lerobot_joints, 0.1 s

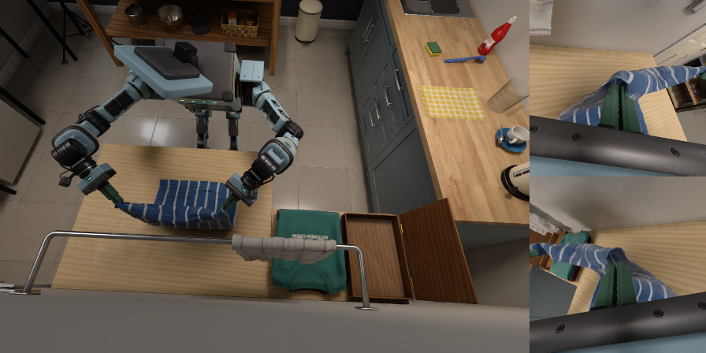R joints 123 31 -51 69 89 -69 16, 721 -160 321, 56 65 -52, 48 -76 -43, 2. L joints 124 36 -54 68 94 -68 12, 721 202 315, 57 -64 -52, -47 -77 43, 2. Torso joints 320. Base. Camera 965 329 1131, -42 1 -91, -6 100 4
{"right_j1.pos": 123.2, "right_j2.pos": 31.2, "right_j3.pos": -51.0, "right_j4.pos": 68.6, "right_j5.pos": 89.5, "right_j6.pos": -69.1, "right_j7.pos": 15.6, "right_grip.pos": 2, "left_j1.pos": 124.0, "left_j2.pos": 36.3, "left_j3.pos": -53.9, "left_j4.pos": 68.3, "left_j5.pos": 94.5, "left_j6.pos": -68.1, "left_j7.pos": 12.1, "left_grip.pos": 2, "t1.pos": 319.8, "forward.pos": 0.0, "left.pos": 0.0, "turn_left.pos": 0.0}

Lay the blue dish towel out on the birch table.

{"right_j1.pos": 122.4, "right_j2.pos": 29.6, "right_j3.pos": -50.9, "right_j4.pos": 64.5, "right_j5.pos": 89.5, "right_j6.pos": -68.4, "right_j7.pos": 12.5, "right_grip.pos": 5, "left_j1.pos": 123.2, "left_j2.pos": 34.6, "left_j3.pos": -54.0, "left_j4.pos": 64.7, "left_j5.pos": 94.1, "left_j6.pos": -67.4, "left_j7.pos": 10.0, "left_grip.pos": 0, "t1.pos": 319.8, "forward.pos": 0.0, "left.pos": 0.1, "turn_left.pos": 0.0}
